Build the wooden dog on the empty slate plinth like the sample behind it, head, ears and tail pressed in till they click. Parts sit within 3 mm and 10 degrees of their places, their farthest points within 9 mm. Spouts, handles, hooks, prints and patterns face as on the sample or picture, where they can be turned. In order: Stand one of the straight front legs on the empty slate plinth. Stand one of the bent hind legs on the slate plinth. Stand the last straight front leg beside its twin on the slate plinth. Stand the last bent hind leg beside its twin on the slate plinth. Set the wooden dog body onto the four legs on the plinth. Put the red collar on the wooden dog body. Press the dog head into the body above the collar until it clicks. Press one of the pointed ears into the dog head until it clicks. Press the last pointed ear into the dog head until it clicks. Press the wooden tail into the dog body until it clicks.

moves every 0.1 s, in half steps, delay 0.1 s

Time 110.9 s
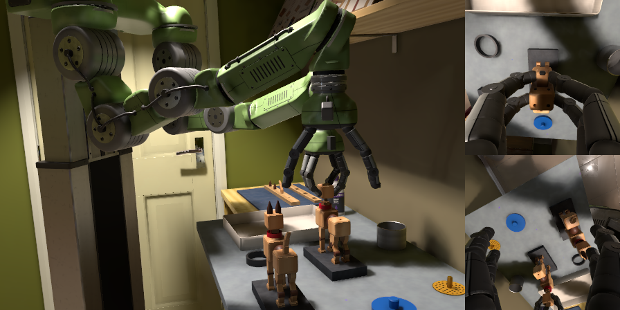C509 R541544434500600500403500523126t518426647i518574647m482574647r482426647e474504466 L554568508498600498597502523010t518513646i518486646m482478646r482520646e495522556

L498508502
L498508502
hold
hold
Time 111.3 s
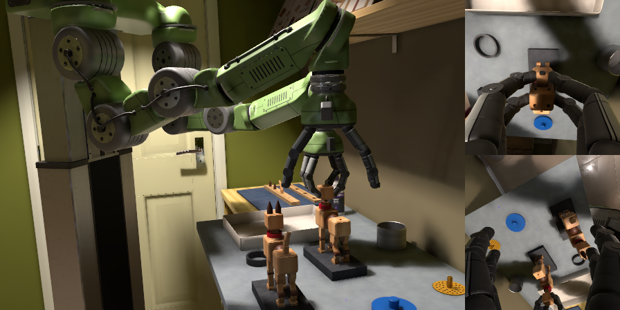C509 R541544434500600500403500523126t518426647i518574647m482574647r482426647e474504466 L554569508499600498597502523010t518513646i518486646m482478646r482520646e495523556

hold
L500510502
L500514502
L498518502
L498522502
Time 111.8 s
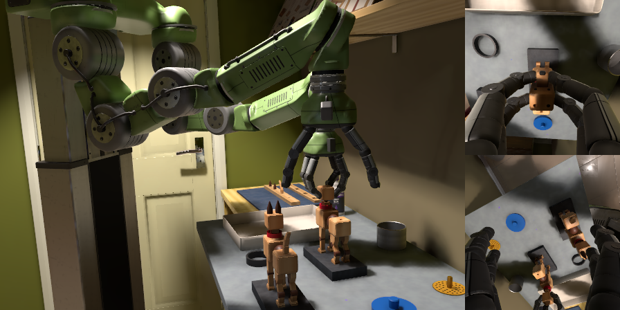C509 R541544434500600500403500523126t518426647i518574647m482574647r482426647e474504466 L554569508499600497597502523010t518513646i518486646m482478645r482520646e495523556

L498526502
L498528502
Li500541473
L497520504
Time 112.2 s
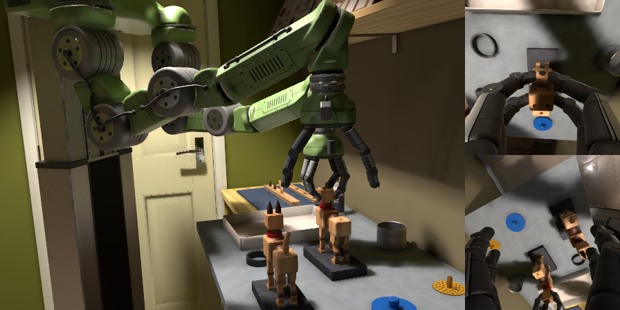C509 R541544435500600500403500523126t518426647i518574647m482574647r482426647e474504466 L554570508499600497597501523010t518512645i518486646m482478645r482520645e495524556

L498510502
L498500502
L498498502
L498498502
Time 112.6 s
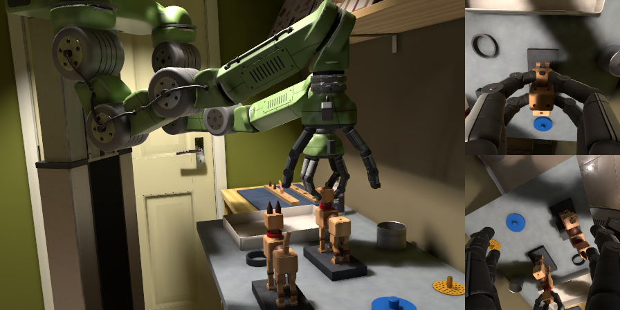C509 R541545434500600500403500523126t518426647i518574647m482574647r482426647e474504466 L554570508499600498597502523010t518512645i518486646m482478646r482520645e495524556

hold
hold
hold
hold
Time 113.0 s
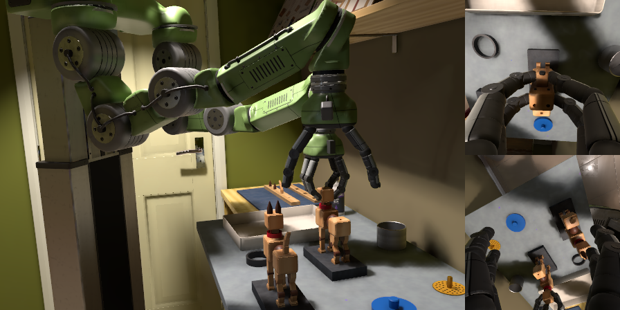C509 R541544434500600500403500523126t518426647i518574647m482574647r482426647e474504466 L554570508498600498597502523010t518512645i518486646m482478646r482520645e495524556

L500498502t500484493i500523489m500524491r500476491
L500496502t500501500i500501500m500501500r500499500
Li500499500m500499500r500501500
Lt500501500i500499500m500499500r500501500
L498498502t500501499i500499499m500499499r500501499
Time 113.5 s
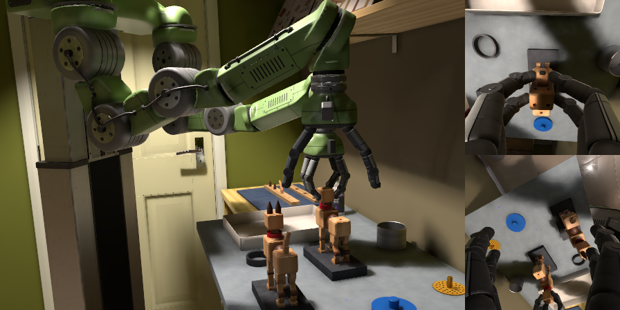C509 R541544434500600500403500523126t518426647i518574647m482574647r482426647e474504466 L554570508498600498597502523015t518515646i518484647m482476646r482522646e495523556

Lt500502499i500498499m500499499r500502499
Lt500512500i500489500m500492500r500509500
L498496502t500515501i500485501m500488501r500512501
L497482504i500488501m500491501r500509501
L499462506m500496500r500503500
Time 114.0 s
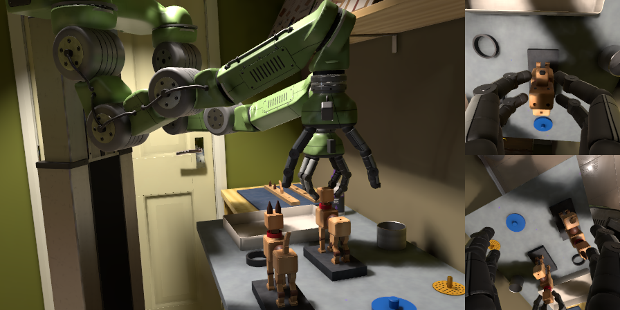C509 R541544434500600500403500523126t518426647i518574647m482574647r482426647e474504466 L554569508498600498597502523034t518525646i518475646m482469646r482530646e495523556

L504440513t500502500m500501500r500499500
L509430526m500503500r500498500
L513442549m500503500
L516466570
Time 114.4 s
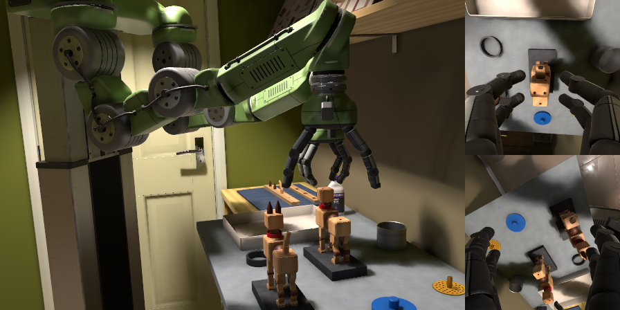C509 R541544434500600500403500523126t518426647i518574647m482574647r482426647e474504466 L555559511499600498597502523046t518531646i518469647m482466647r482532646e496517556

Re502498498 L516496590e497510536
L515514606m500501500
L510526614
L505526615
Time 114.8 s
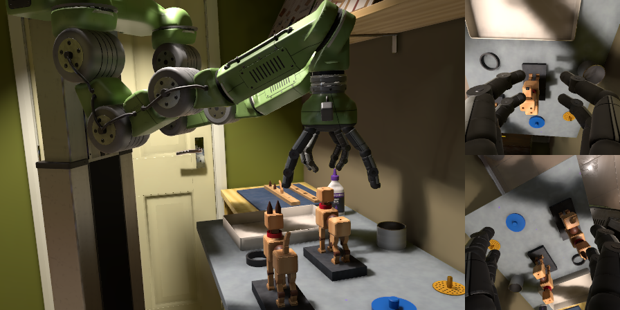C509 R541545434500600500403500523126t518426647i518574647m482574647r482426647e474504466 L559557528499600497597502523046t518531646i518469647m482468647r482532646e494517564

L501526614
L497526615
L495526615
L493528615
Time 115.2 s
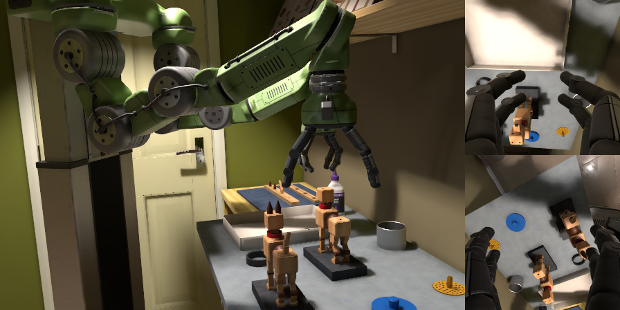C509 R541544435500600500403500523126t518426647i518574647m482574647r482426647e474504466 L560562551499600497597502523046t518531646i518469647m482468647r482532646e489522574

L491526614
L489526614
L487526614
L485526613
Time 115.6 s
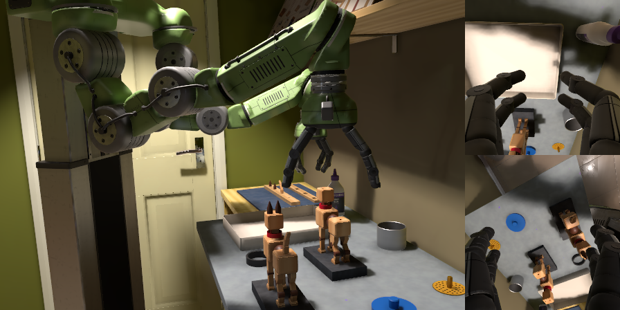C509 R541544435500600500403500523126t518426647i518574647m482574647r482426647e474504466 L558567575498600497597502523046t518531646i518469647m482468647r482532646e485526581

L483524613502498500500
L483524613
L483526613502498498500
L481526612
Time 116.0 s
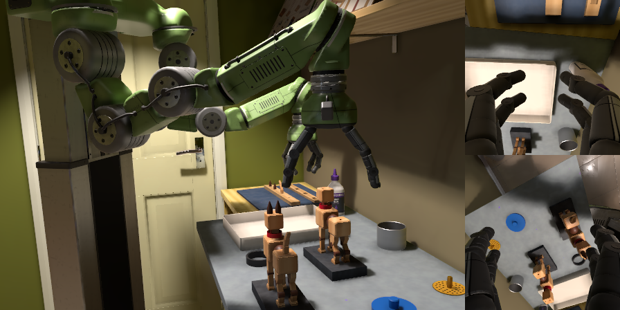C509 R541544435500600500403500523126t518426647i518574647m482574647r482426647e474504466 L555573598498600497597502524046t518531646i518469647m482468647r482532646e483528586

L481524612502496500500
L480524610502494500500
L479524612502494498500
L479524612504494499500
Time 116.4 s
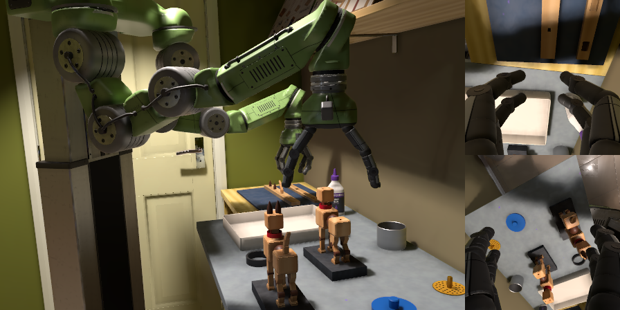C509 R541544435500600500403500523126t518426647i518574647m482574647r482426647e474504466 L552578621498600497596502526046t518531646i518469647m482468647r482532646e483530592

L479526612504492499500
L478526610504490499500
L478528610502490498500
L478528608502490498500
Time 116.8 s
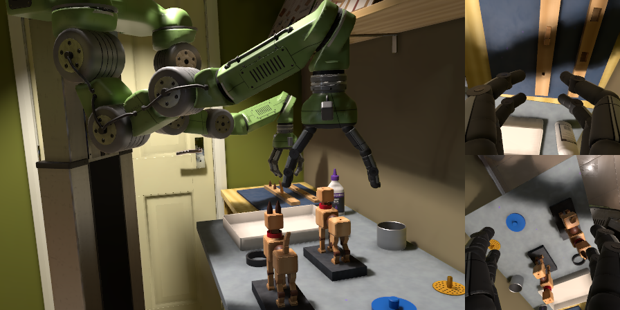C509 R541544435500600500403500523126t518426647i518574647m482574647r482426647e474504466 L548584645499600498595501531046t518531646i518469647m482468647r482532646e486531601

L479528602504490499500
L481530592504490499500
L486530565502492498500
L491526537502494498500
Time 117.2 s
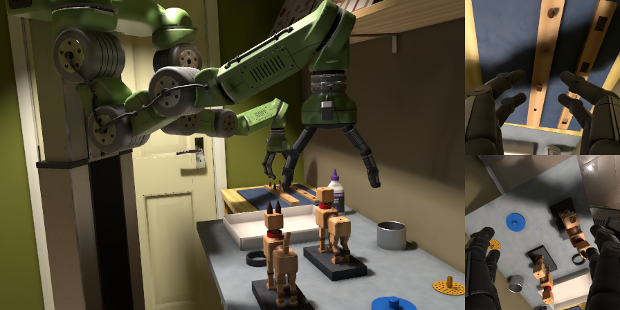C509 R541544435500600500403500523126t518426647i518574647m482574647r482426647e474504466 L544590666500600499592501538046t518531646i518469647m482468647r482532646e490532612

L495514513
hold
hold
L498498500
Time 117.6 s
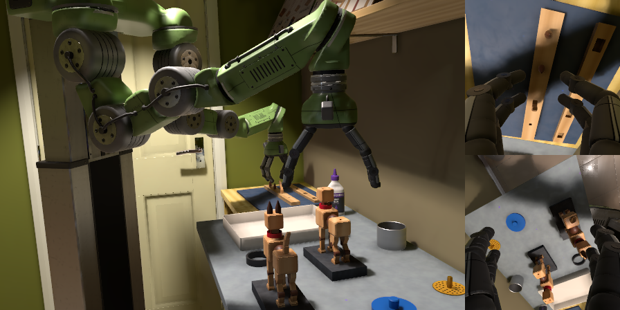C509 R541544435500600500403500523126t518426647i518574647m482574647r482426647e474504466 L542594671500600500591500540046t518531646i518469647m482468647r482532646e490533614

L498502500t500498500i500503500m500503500r500498500
L498512498t500496500i500505500m500505500r500495500
L497522495t500496500i500505500m500505500
L497530495t500496500i500505500m500505500r500495500
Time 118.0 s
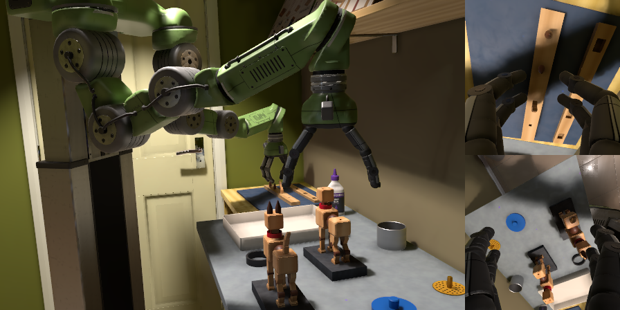C509 R541544435500600500403500523126t518426647i518574647m482574647r482426647e474504466 L543595671500600500591500540042t518529646i518471647m482470647r482530646e490533614

L496534497t500496500i500505500m500505500r500496500
L498526500t500496500i500505500m500505500r500496500
L498516500t500496500i500505500m500505500r500496500
Lt500496500i500505500m500505500r500496500
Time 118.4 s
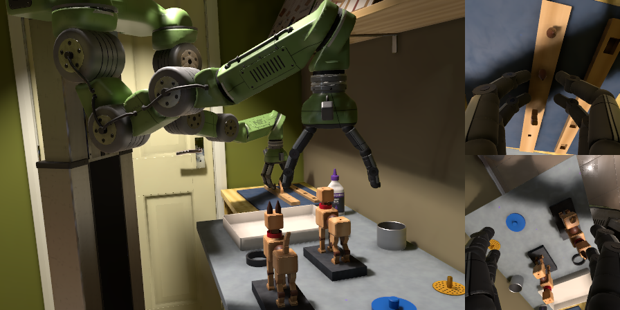C509 R541544435500600500403500523126t518426647i518574647m482574647r482426647e474504466 L542602670500600500591500540031t518524646i518477647m482476647r482524646e490536614

Lt500496500i500505500m500505500r500496500
Lt500496500i500505500m500505500r500496500
Lt500496500i500505500m500505500r500496500
Lt500496500i500505500m500505500r500496500
